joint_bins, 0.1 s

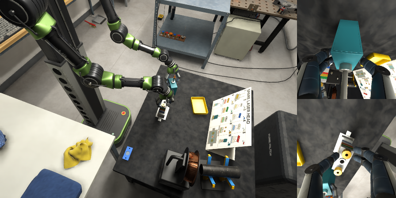R joints -18 17 72 8 -51 167, 601 -38 165, -3 -2 -100, -88 -47 3, 34, tips 0 -26 145, 12 25 146, -12 25 147. L joints 9 8 66 17 -28 -160, 606 219 99, 24 -44 -86, 87 49 0, 43, tips 0 29 145, 12 -31 147, -12 -31 147. Torso joints 844. Base. Camera 660 -607 1054, -16 54 -83, 94 33 4

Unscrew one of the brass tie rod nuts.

128 128 128 128 128 128 68 128 128 128 128 128 128 128 128 128 128 129 126 129 130 127 57 128 128 128 128 128 128 128 128 128 128 128 128 128
